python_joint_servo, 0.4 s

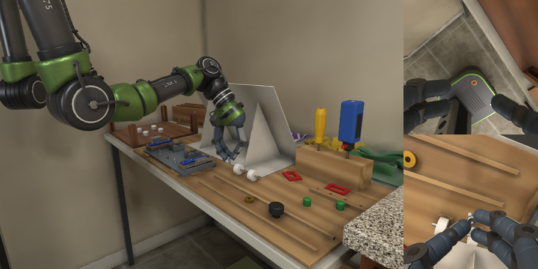R joints -10 5 96 -39 -89 -108, 517 -215 94, 1 -1 -100, -42 91 -1, 1, tips 0 -9 146, 12 12 148, -12 7 146. L joints 52 -8 121 43 -110 103, 326 423 159, 0 0 -100, 75 -66 0, 40, tips 0 29 129, 12 -28 131, -12 -28 131. Torso joints 739. Base. Camera 44 -775 366, 54 80 -28, 82 -57 -5
right.servo_j([-0.175, 0.079, 1.679, -0.679, -1.549, -1.884])
right.gripper.move(0.001)
right.move_thumb(0.000, -0.009, 0.146)
right.move_index(0.012, 0.012, 0.148)
right.move_middle(-0.012, 0.007, 0.146)
left.servo_j([0.911, -0.143, 2.113, 0.747, -1.912, 1.794])
left.gripper.move(0.040)
left.move_thumb(0.000, 0.029, 0.129)
left.move_index(0.012, -0.028, 0.131)
left.move_middle(-0.012, -0.028, 0.131)
torso.move(0.739)
base.move(0.000, 0.000, 0.000)

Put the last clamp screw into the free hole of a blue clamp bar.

right.servo_j([-0.497, 0.082, 1.691, -0.713, -1.858, -1.542])
right.gripper.move(0.000)
right.move_thumb(0.000, -0.005, 0.145)
right.move_index(0.012, 0.006, 0.146)
right.move_middle(-0.012, 0.006, 0.146)
left.move_middle(-0.012, -0.027, 0.131)
